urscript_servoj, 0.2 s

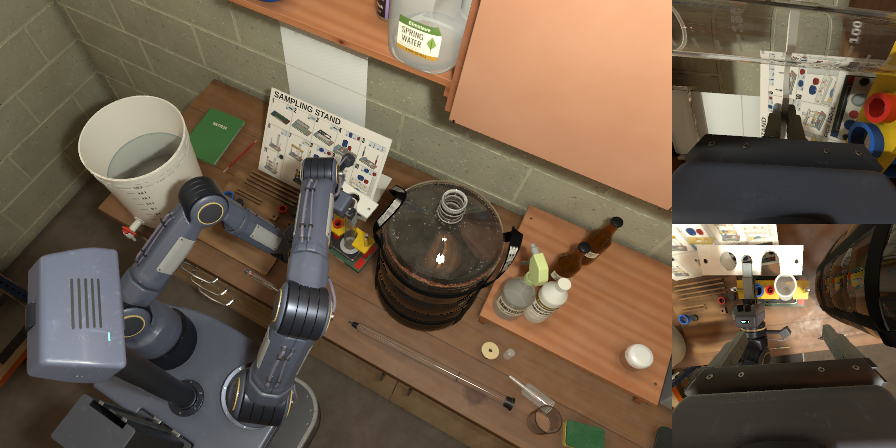R joints -24 27 -1 77 -23 75 30, 523 -112 341, 17 -1 -98, -5 -100 0, 109. L joints -27 66 -3 98 20 -71 -113, 643 -44 197, 99 -14 0, 0 1 -100, 8. Torso joints 581. Base. Camera 8 -456 1448, 39 25 -89, 51 -86 -2
servoj([-0.4160, 0.4772, -0.0213, 1.3450, -0.3997, 1.3100, 0.5158]) # right
rq_move(2) # right
servoj([-0.4771, 1.1499, -0.0471, 1.7043, 0.3441, -1.2350, -1.9778]) # left
rq_move(237) # left
set_torso([0.581])
set_base([0.000, 0.000, 0.0000])

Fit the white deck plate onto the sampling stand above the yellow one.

servoj([-0.4165, 0.4765, -0.0208, 1.3418, -0.3989, 1.3136, 0.5149]) # right
servoj([-0.5332, 1.1855, -0.0171, 1.6928, 0.4101, -1.2694, -2.0105]) # left
rq_move(255) # left
set_torso([0.580])
set_base([0.000, 0.000, -0.0003])
